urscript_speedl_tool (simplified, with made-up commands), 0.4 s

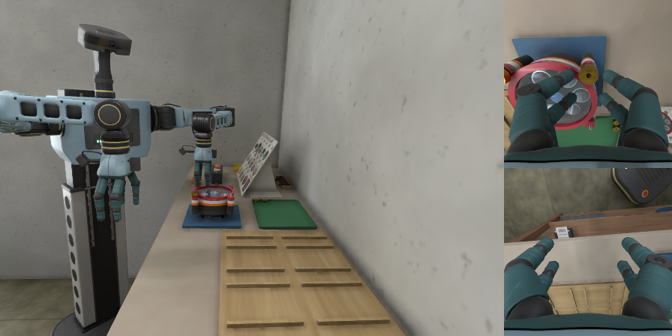R -307 260 634, 2 100 -1, -1 1 100, 87, tips 19 -52 131, 19 52 131, -19 52 131, -19 -52 131. L -172 297 1026, 0 100 1, -6 0 100, 35, tips 18 26 131, 19 -25 131, -19 -24 131, -19 24 131. Base. Camera 422, 1 23 97, 100 -5 0

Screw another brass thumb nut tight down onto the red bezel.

right: speedl(in_tool([0.000, 0.000, 0.000, 0.00, 0.00, 0.00]), a=5)
right: rq_move(55)
right: set_thumb([0.000, 0.000, 0.000])
right: set_index([0.000, 0.000, 0.000])
right: set_middle([0.000, 0.000, 0.000])
right: set_ring([0.000, 0.000, 0.000])
left: speedl(in_tool([0.010, 0.027, -0.001, 0.00, 0.00, -1.57]), a=5)
left: rq_move(176)
left: set_thumb([0.000, 0.000, 0.000])
left: set_index([0.000, 0.000, 0.000])
left: set_middle([0.000, 0.000, 0.000])
left: set_ring([0.000, 0.000, 0.000])
set_base([0.000, 0.000, 0.000])
